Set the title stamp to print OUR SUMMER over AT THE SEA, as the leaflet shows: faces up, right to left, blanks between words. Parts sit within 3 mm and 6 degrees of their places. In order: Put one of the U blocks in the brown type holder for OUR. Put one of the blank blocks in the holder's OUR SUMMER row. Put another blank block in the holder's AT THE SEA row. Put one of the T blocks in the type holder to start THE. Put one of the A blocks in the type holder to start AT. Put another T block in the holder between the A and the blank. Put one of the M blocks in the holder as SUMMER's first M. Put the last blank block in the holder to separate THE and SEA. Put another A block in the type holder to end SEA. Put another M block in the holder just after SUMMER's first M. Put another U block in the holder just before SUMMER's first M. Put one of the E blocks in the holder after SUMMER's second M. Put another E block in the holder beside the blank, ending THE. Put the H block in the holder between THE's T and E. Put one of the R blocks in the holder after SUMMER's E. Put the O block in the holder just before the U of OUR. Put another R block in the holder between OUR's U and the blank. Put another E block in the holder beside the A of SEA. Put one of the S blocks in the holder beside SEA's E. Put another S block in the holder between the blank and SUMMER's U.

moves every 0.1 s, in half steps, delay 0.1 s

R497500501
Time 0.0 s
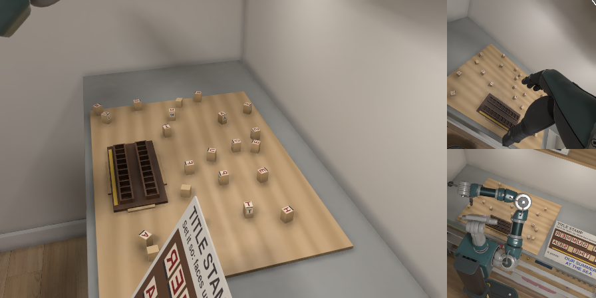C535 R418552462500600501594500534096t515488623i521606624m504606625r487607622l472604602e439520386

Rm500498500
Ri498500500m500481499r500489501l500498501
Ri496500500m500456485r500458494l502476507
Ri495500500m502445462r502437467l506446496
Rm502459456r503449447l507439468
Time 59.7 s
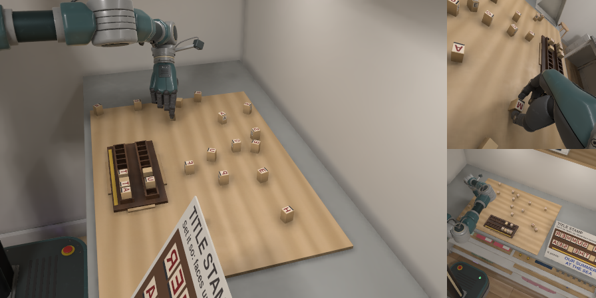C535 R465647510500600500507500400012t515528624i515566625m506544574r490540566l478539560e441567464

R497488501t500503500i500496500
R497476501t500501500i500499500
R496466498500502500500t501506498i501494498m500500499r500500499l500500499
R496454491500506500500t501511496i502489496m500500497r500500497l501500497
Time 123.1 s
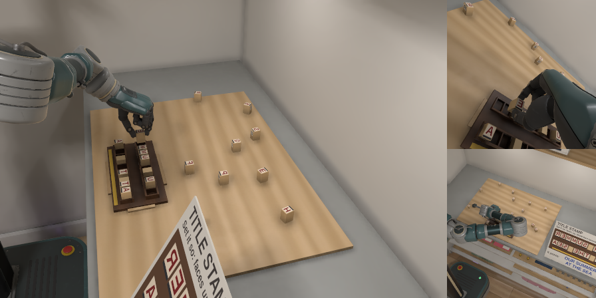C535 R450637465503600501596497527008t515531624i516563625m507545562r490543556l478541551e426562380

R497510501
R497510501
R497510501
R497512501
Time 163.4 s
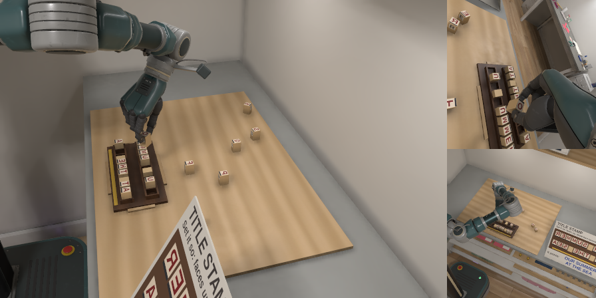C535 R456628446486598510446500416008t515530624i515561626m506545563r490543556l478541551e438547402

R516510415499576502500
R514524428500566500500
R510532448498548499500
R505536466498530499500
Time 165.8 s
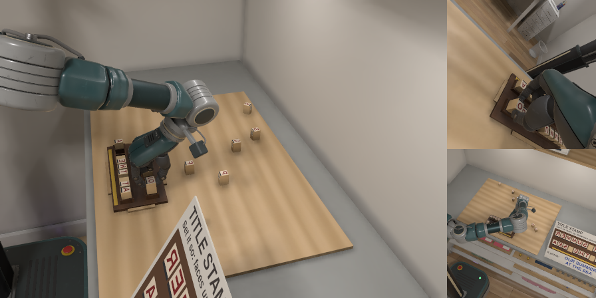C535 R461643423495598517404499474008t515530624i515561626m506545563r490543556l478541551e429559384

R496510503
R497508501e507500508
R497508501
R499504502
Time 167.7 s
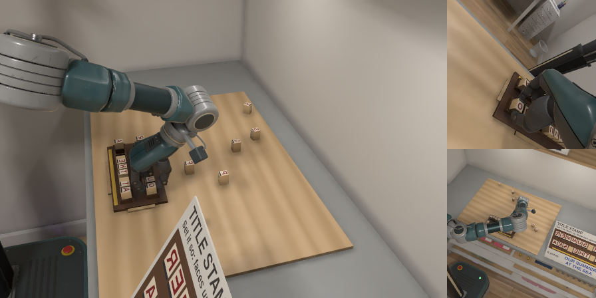C535 R461645423495598517404499474013t515526624i515565626m506545563r490543556l478541551e430559385

Rt500501500m500498507r500498506l501498505
Rt500501500m500499509r500498504l500499504
R499490502m500499507r500497504l500500505
R499474502m500500504r500498504l500499504
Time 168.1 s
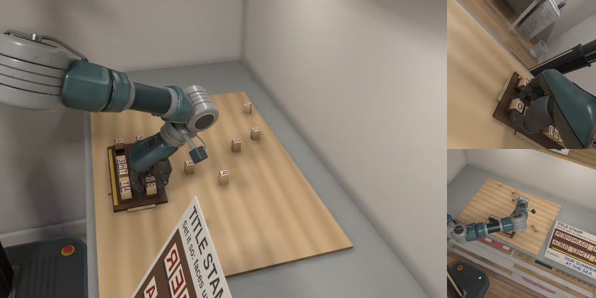C535 R461645423495598517404499474016t515525624i515569626m507543570r490541560l478540555e429559385

R500464500502498501500m500500502l501499504
R503462495502492501500m500500502
R517466484500478500500m500501502r500500502
R532474474498462499500r500501501
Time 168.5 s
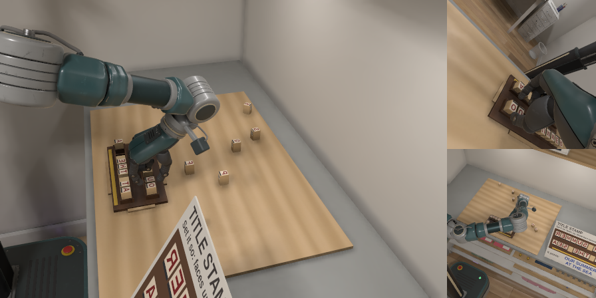C535 R462639422494598518404499471016t515525624i515569626m507543573r490539564l479539559e428557384

R548482462498444499500r500501501
R561488451500426500500r500501501
R568492446500418500500e518492530
R569496444498416499500e514486525
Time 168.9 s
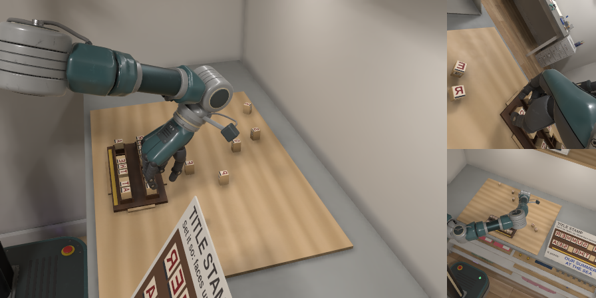C535 R474635412486598514429500430016t515525624i515569626m507544574r490540566l479539559e433555390

R561504449499422497500
R551516455499432497500
R539526466499450497500e500522496
R525532479498466499500e500530496
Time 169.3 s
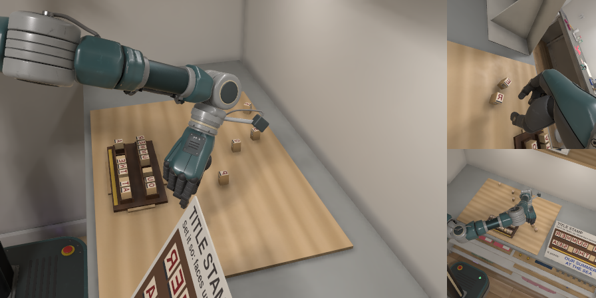C535 R485636402482598506470500404016t515525624i515569626m507544574r490540566l479539559e433554392

R513526489498480499500
hold
hold
hold
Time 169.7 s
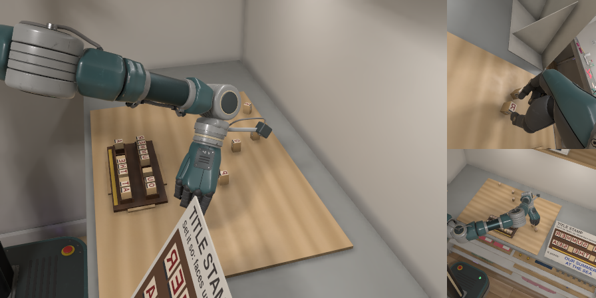C535 R489641399482598502487500401016t515525624i515569626m507544574r490540566l479539559e434557391

R497500501
R497510501501498498500
R495520502502496496500
R495524502e498524495
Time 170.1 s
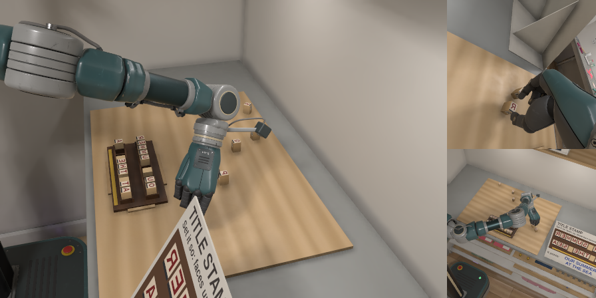C535 R489643399482598502488500401016t515525624i515569626m507544574r490540566l479539559e433558391

R497524501t500502500i500496499e499528497
R497516501t500504500i500494499
R496506503t500504500i500494500
R496500503t500504500
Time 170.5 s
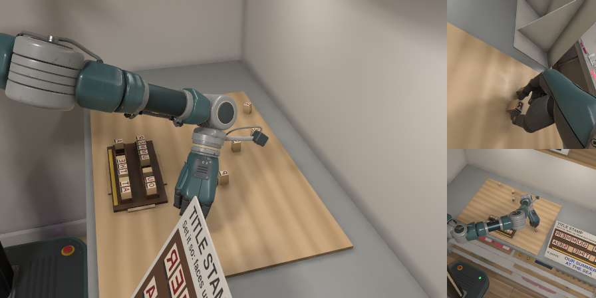C535 R489647399483599503488501401013t515527624i515566625m507544574r490540566l479539559e433562390

Rt500504500
Rt500502499i500497499
Rt500507498i501491497m500500498r500500498l500500499
R499496502t501512496i502486495m500500497r500500497l501500497
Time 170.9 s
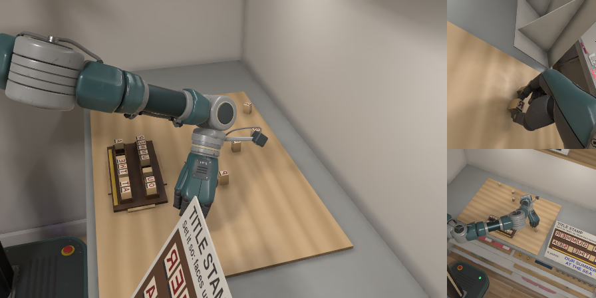C535 R489647399483599503488501401009t515529624i515563625m507544574r490540566l479539559e433562390

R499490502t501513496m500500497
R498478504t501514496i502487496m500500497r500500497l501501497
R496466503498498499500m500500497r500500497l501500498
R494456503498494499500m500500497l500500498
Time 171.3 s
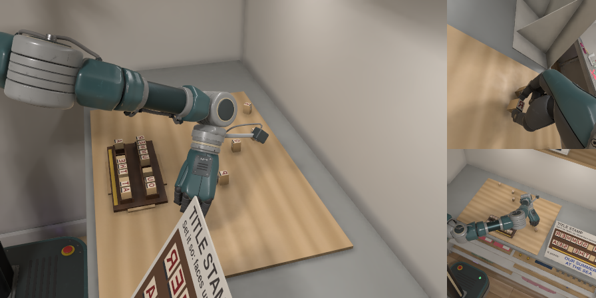C535 R489643399484599502489500401008t515530624i515562625m507544570r490540562l479540555e433560389

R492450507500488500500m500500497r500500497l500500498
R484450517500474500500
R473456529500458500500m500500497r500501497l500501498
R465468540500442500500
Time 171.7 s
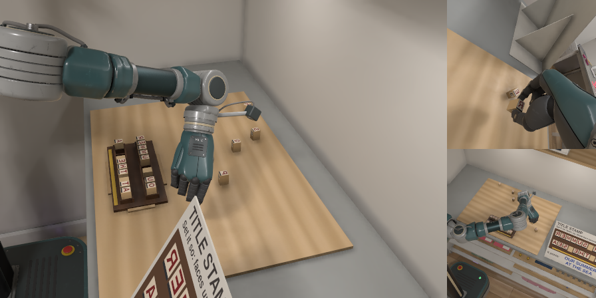C535 R487634401484599500504500400008t515530624i515562625m507544567r490540559l479540553e430556386

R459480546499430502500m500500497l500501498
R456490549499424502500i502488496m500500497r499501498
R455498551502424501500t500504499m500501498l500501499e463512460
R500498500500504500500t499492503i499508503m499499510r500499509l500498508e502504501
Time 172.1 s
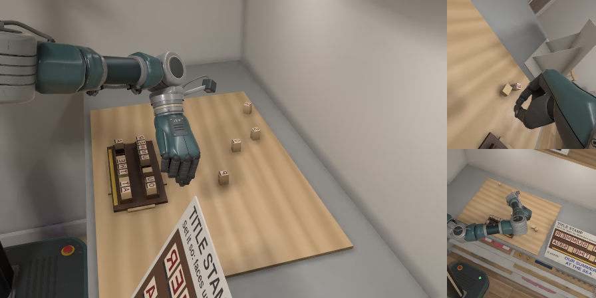C535 R477631412486599490560500420000t516540621i517552622m507544563r490541556l478541551e421554376

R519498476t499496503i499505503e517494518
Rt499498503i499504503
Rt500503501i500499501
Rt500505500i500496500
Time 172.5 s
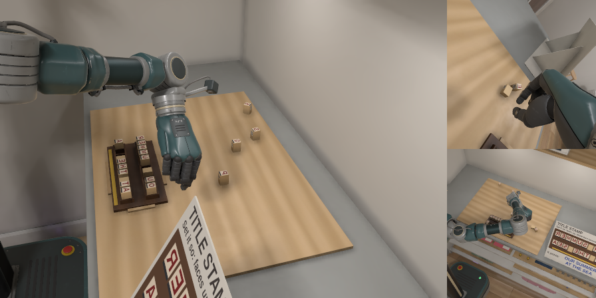C535 R480631410485598492547500412000t515536625i516557626m506543574r490540566l478539559e423553378

Rt500502500i500498500
R499498502500504500500t500492500i499507500
R499500502500510500500t500486500i499514500
R497500501499524497500t500484500i499516500
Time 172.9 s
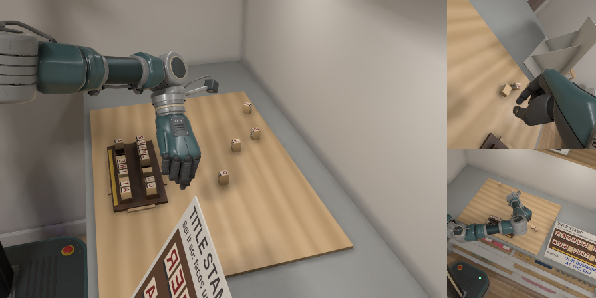C535 R480630409485599492545500411001t515535625i516558625m506543574r490540566l478539560e423553379

R496498498499542497500
R498498499501560498500
R498498499501576498500
R496498500499584497500
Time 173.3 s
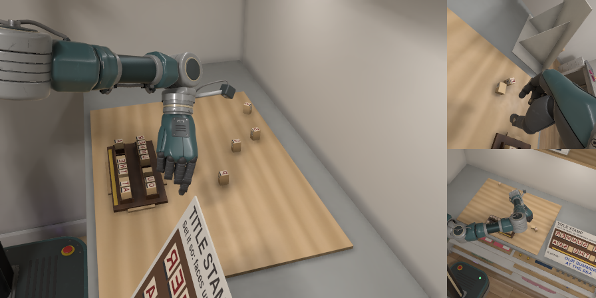C535 R480631409484599500502500400021t515522625i515572625m506543574r490540566l478539560e428555384

R496498500497584496500e524510531
R496498500497584496500
R496498500499584497500
R494498499499586497500
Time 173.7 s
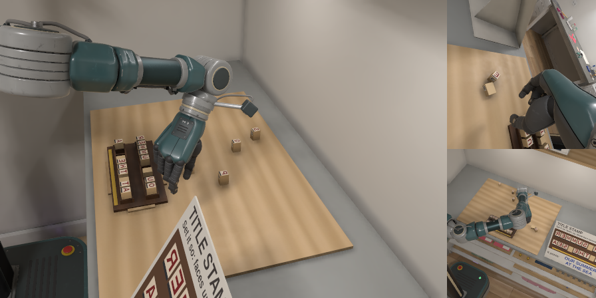C535 R480630409489599508441500419021t515521625i515572625m506543574r490540566l478539560e432557389

R493498501498586499500
R495500502496584498500
R495500502496584498500
R495498502496584498500e492508489
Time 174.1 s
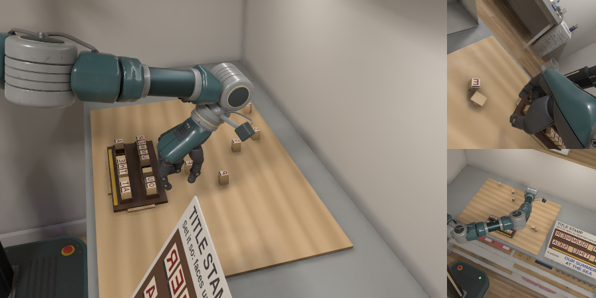C535 R479631409496599510407500463021t515521625i515572625m506543574r490540566l478539560e432560389

R495498502498584499500
R496496503498586499500
R496498503497586501500
R496500503497584501500
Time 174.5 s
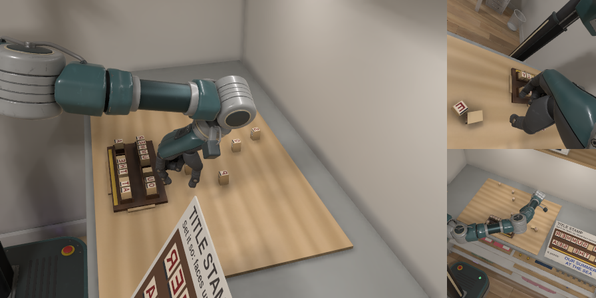C535 R479630410502600509404500527021t515521625i515572625m506543574r490540566l478539560e429562384

R496500503497584501500
R496498503497586501500e453498452
R496498503497586501500
R497498501497586501500
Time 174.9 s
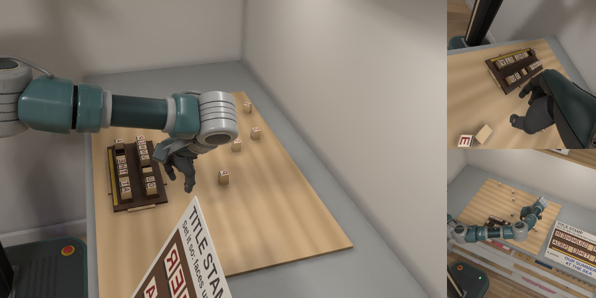C535 R479630410505600504439500579021t515521625i515572625m506543574r490540566l478539560e421563375

R500500500498584504500
R505500496498584508500
R509502487500586513500
R514508478503586520500
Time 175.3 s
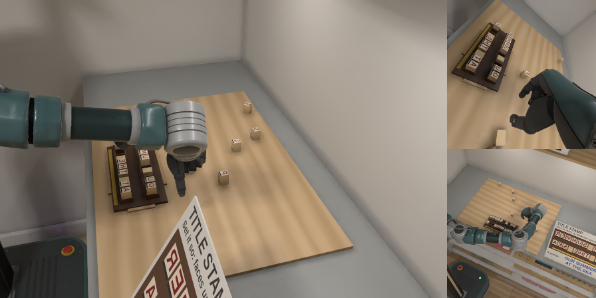C535 R481631408499600501508499600021t515521625i515572625m506543574r490540566l478539560e407563364

R516518470506584523500
R517526468509584525500
R516530466515586524500
R513530468517578518500
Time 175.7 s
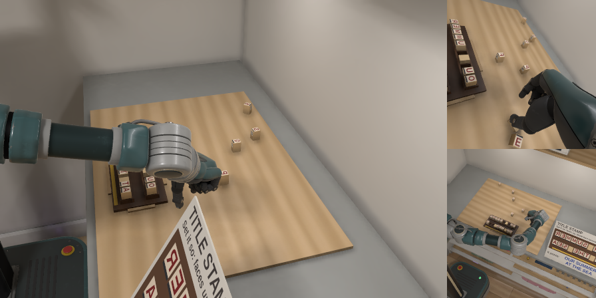C535 R484636401484598515566500575021t515521625i515572625m506543574r490540566l478539560e402564361

R510526473516566513500
R506520480511548508500
R504512488509532505500
R500506496505516503500
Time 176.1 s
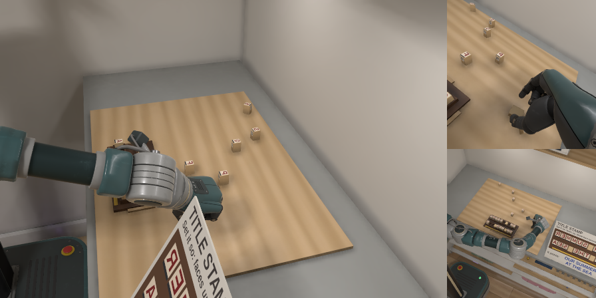C535 R486641397485594529588500547021t515521625i515572625m506543574r490540566l478539560e399565359

hold
hold
R496496503498500499500
hold
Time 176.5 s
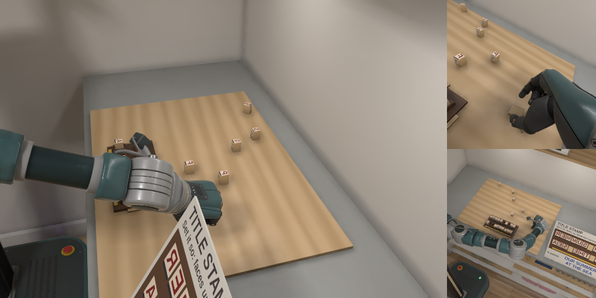C535 R487641397485594532590500543021t515521625i515572625m506543574r490540566l478539560e398566359

R497498501
R498504499
R498508499
R498510499
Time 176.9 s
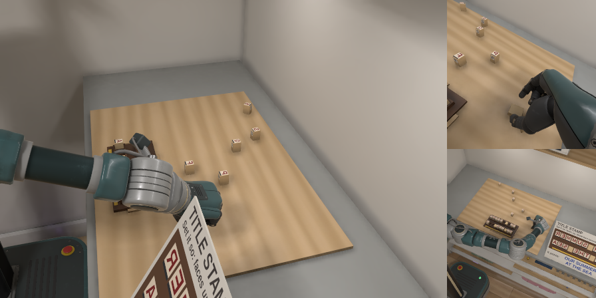C535 R487642396485594531590500543021t515521625i515572625m506543574r490540566l478539560e398566359

R497508501498498499500
R496508500e510496503
R496510500500500500500
R497510501
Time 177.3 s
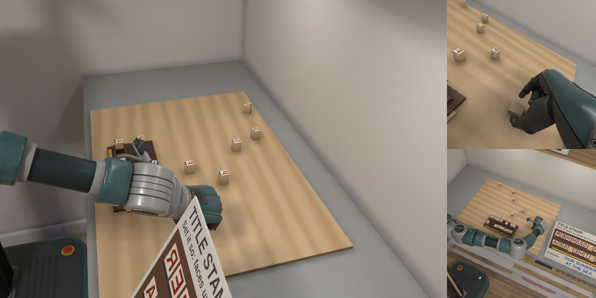C535 R487644396485594531590500544021t515521625i515572625m506543574r490540566l478539560e399565360

R497510501
R498508504
R496508503
R496510503
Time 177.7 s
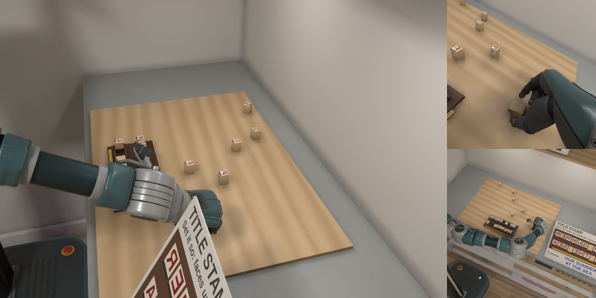C535 R487647396485594531590500543021t515521625i515572625m506543574r490540566l478539560e400566360

R496510503
R499508502
R497506501
R497504501
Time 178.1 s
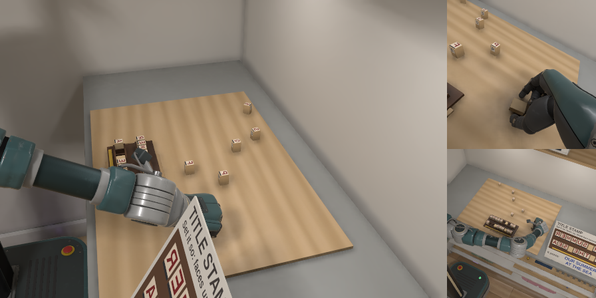C535 R487649396485594531590500543021t515521625i515572625m506543574r490540566l478539560e401567361

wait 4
R496496503
hold
R496496503
hold
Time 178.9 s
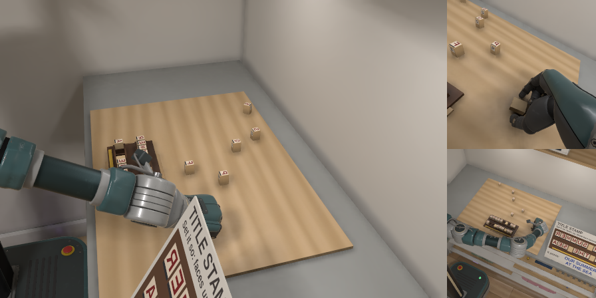C535 R487649396485594531590500543021t515521625i515572625m506543574r490540566l478539560e401567361

hold
Rt500503500i500498500
Rt500506500i500495500
Rt500506500i500495500
Rt500505500i500495500
Rt500505500i500495500
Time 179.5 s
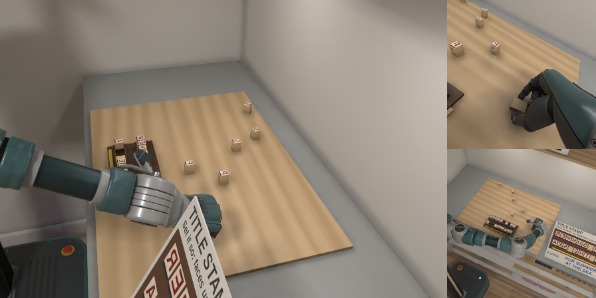C535 R487649396485594531590500543013t515527625i515567626m506543574r490540566l478539560e401567361

Rt500505500i500495500
Rt500505500i500494500
Rt500502499i500497499
Rt501507497i501492497m500500499r500500499l501501499
Rt501513496i502487496m500500497r500500497l501500497
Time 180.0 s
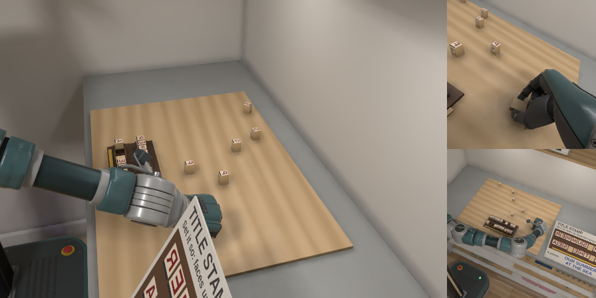C535 R487649396485594531590500543009t515530625i515564626m506543574r490540566l478539560e401567361

Rt501515496i502486496
R496486503m500500497r500500497l501500497
R496470503m500500497r500500497l501500497
R497454501m500500497r500500497
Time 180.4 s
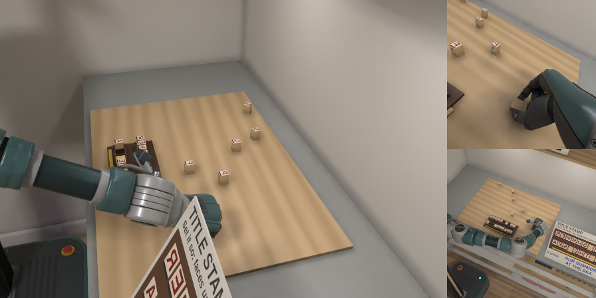C535 R486648396485594531590500543007t515531624i515563626m506543571r490540563l479539556e400566360

R499444502m500500497r500500497l500500498
R499444502499498497500
R499452506498494495500m500500497r500501497l500501498
R500470509495488488500
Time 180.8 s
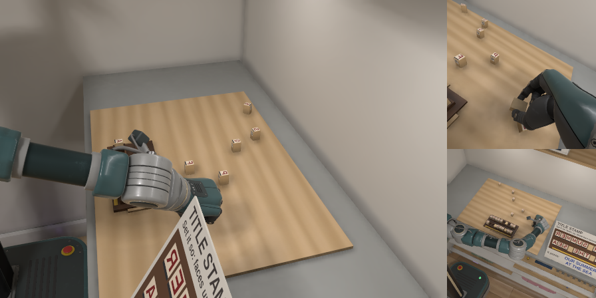C535 R487638396486594530590499544007t515531624i515563626m506544568r491540560l479539554e397565358

R503488515493480480500m500500497
R505496521491470470500m500501497r499501499l500501499
R507498524489464462500
R507498524486460458500
